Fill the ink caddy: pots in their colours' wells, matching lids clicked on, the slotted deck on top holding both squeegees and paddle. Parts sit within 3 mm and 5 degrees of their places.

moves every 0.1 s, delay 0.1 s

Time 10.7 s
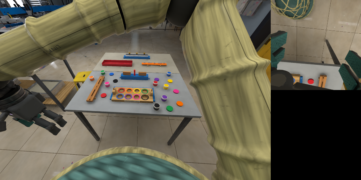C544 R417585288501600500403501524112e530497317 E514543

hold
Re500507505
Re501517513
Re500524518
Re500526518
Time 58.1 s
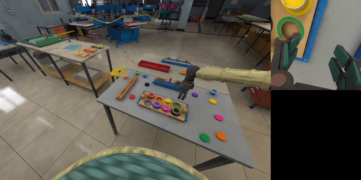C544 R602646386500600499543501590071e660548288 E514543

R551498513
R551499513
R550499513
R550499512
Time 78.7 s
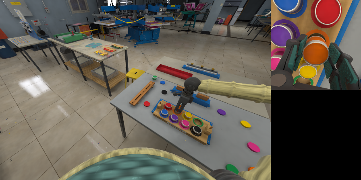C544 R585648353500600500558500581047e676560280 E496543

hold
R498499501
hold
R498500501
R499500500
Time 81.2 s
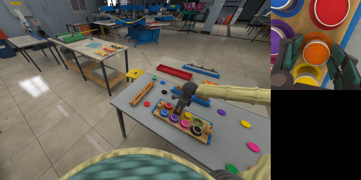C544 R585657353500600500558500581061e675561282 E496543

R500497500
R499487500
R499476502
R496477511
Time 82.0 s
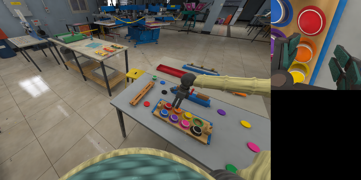C544 R582647366500600500558500581072e671555289 E496543

R486496554e472486542
R486497553
R485497554
R485498555
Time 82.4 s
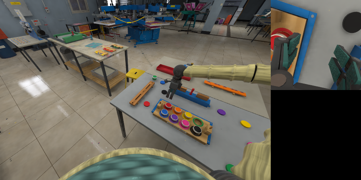C544 R577646389500600499558501581072e659549307 E496543

R486498555
R486498554
R487499553
R487500554
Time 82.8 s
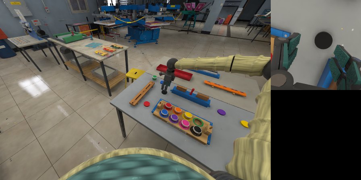C544 R570645413500600499558501581072e645546324 E496543

R486499554e465508532
R487500553e464511531
R487500554
R487501554
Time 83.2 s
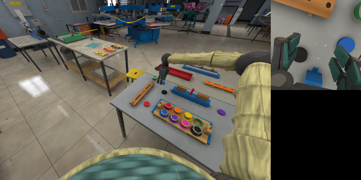C544 R565645436500600499558501581072e629550338 E496543

R486501555
R488503553
R489504550
R491505539
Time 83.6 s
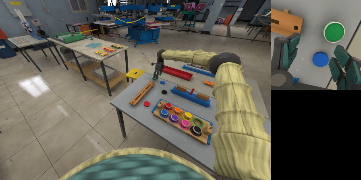C544 R559646459499600499558502581072e609556351 E496543

R494506527
R496503514
hold
hold
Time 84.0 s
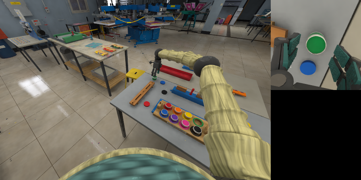C544 R556648469499600499558501581072e595564358 E496543

hold
hold
hold
R500506500
R500512500
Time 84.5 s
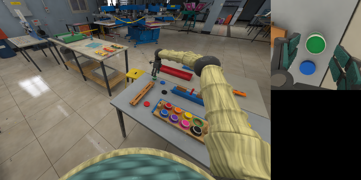C544 R557648469500600500558500581072e595563358 E496543

R500519499
R500521500
R500519500
R499513500
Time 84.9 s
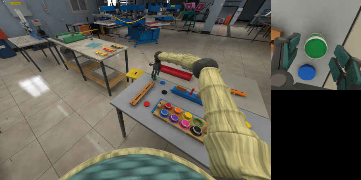C544 R557656469500600500558501581072e594567358 E496543

R499506499
hold
R500499500
R499500500500500500472
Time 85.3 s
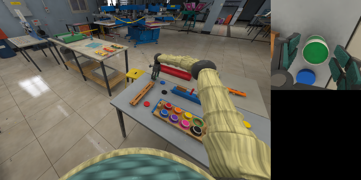C544 R557659469500600500558500581072e594569358 E496543

R498500500
hold
hold
hold
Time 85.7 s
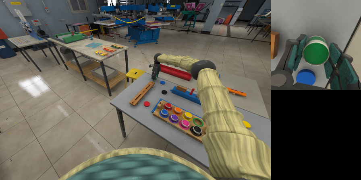C544 R556659469500600500558501581048e594569358 E496543

hold
R500499500500500500495
hold
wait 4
R501487496500500500490
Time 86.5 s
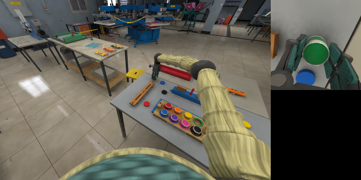C544 R557659469500600500558501581048e593570359 E496543

R503476490
R510471476
R516474463
R520477455
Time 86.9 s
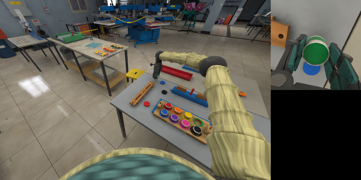C544 R560650462500600500558500581047e601563355 E496543

R520482453
R520486452499500500500
R521487451
R522488450
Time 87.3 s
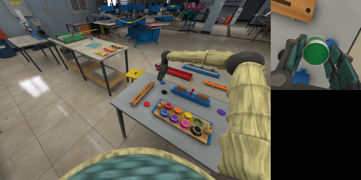C544 R568643442500600501558499581047e623552342 E496543

R523489450
R522491450
R521493451
R521493450
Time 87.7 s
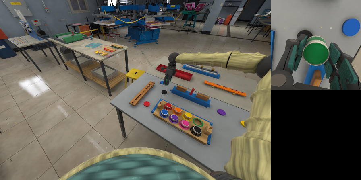C544 R578639421500600501558499581047e641546327 E496543

R522493449
R521494450
R521495451
R521497450
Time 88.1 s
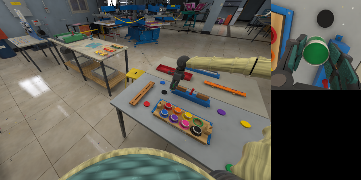C544 R587636400500600501558499581047e657546310 E496543

R521497450
R522498450e530522453
R522499450e529526450
R522500450
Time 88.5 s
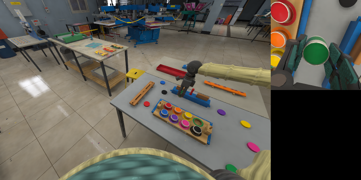C544 R596635378500600501558499581047e670552290 E496543

R522501449
R522502450
R521505450
R521508451
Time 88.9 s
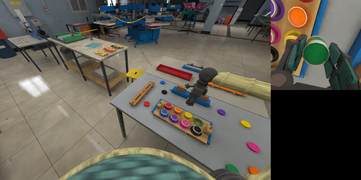C544 R605635357500600501558499581047e681566266 E496543

R522510451
R520515454
R518520459
R512522471
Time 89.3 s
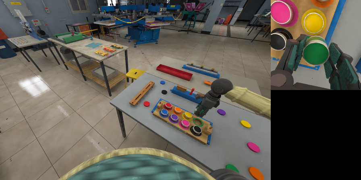C544 R614641337500600501558500581047e684586242 E496543

R507520484
R503513493
hold
hold
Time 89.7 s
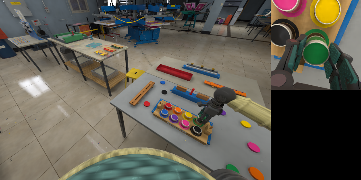C544 R617648330500600500558500581047e683595230 E496543

hold
R499506500
R499512500
R498514501
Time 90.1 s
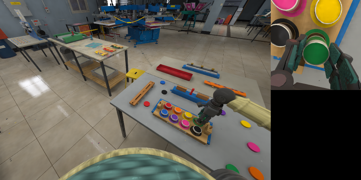C544 R617649331500600500558500581047e684595230 E496543

R498513501
R499513500
R500512499500500500513
R500507499
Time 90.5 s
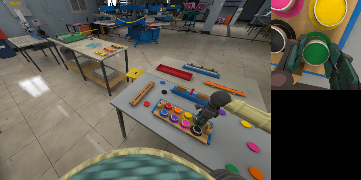C544 R617655331500600500558500581048e684594231 E496543

hold
hold
hold
hold
R499487500
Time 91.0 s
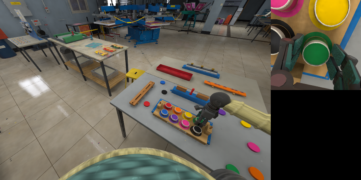C544 R617657331500600500558500581061e684594231 E496543

R498475501
R491473504
R481479508500500500515
R469482515
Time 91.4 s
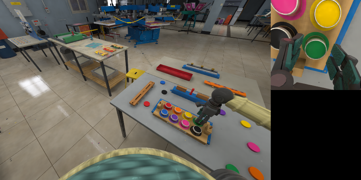C544 R614648332500600500558500581061e684593232 E496543

R459483521
R454485523
R452487523
R452488524
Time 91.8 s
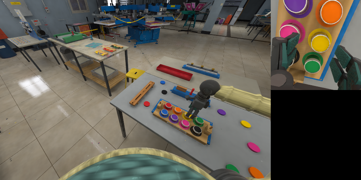C544 R597641340501600500558500581076e684576253 E496543

R452489524
R450491524e474458561
R450492525e470464559
R450494525e467469557
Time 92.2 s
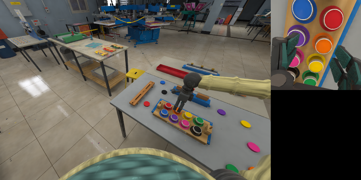C544 R577637351501600500558500581076e675555281 E496543

R450495524e464473554
R451498524e462477551
R451501524e460481549
R451504525e457486548
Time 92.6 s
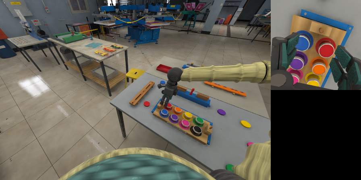C544 R556636361501600500558500581076e659543305 E496543

R452508525e457491545
R454515523e458498542
R457522521
R465531518
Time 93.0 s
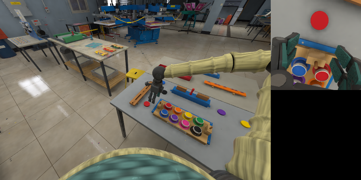C544 R536641371501600499558500581076e640538325 E496543

R474536514
R486533508
R494526504
R498514501
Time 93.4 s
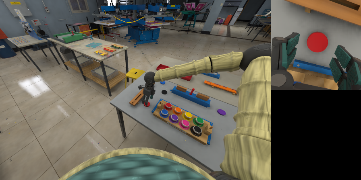C544 R526654376500600500558500581076e627542337 E496543

R500505500
hold
hold
R501506501
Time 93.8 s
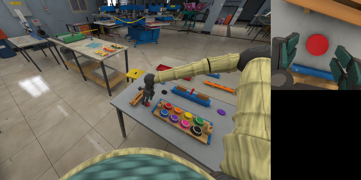C544 R526657376500600500558500581076e626544339 E496543

R502512503
R502515502
R501515501
R500512499
